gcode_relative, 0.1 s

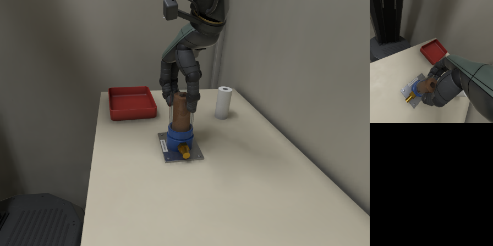R 590 -186 121, 9 -19 -98, -37 91 -21, 51, tips 20 19 149, 31 90 150, 9 90 150, -14 51 67. Camera 501 -678 346, 17 85 -49, 99 -16 7

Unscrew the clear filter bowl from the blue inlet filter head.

G91 G1 X0.0 Y0.0 Z0.0 A-0.1 B0.1 C2.6 S36.3
